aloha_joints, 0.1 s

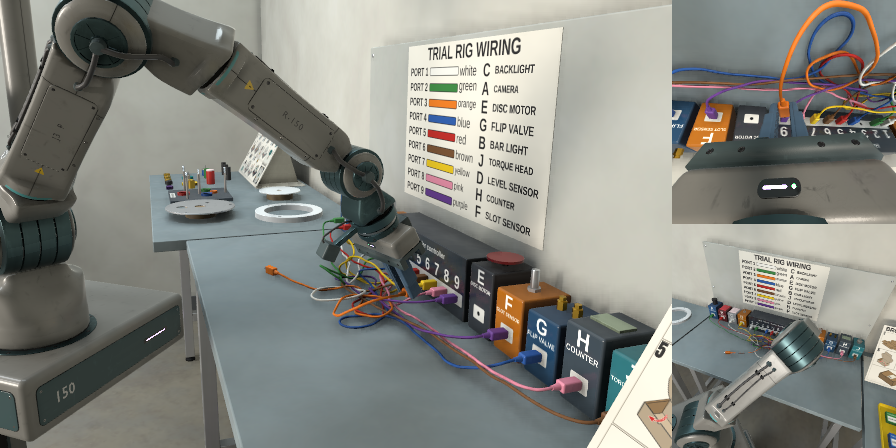R joints 25 40 56 109 -38 24 -5, 581 231 923, 29 41 -86, -81 58 1, 15. Torso joints 474. Base. Camera 768 -618 1237, -33 91 -24, 94 34 0
[0.429, 0.706, 0.980, 1.904, -0.666, 0.414, -0.093, 0.14, 0.474, 0.000, 0.000, 0.000]

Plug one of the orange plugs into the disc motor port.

[0.283, 0.697, 0.784, 1.805, -0.667, 0.378, 0.085, 0.00, 0.474, 0.000, 0.000, 0.000]
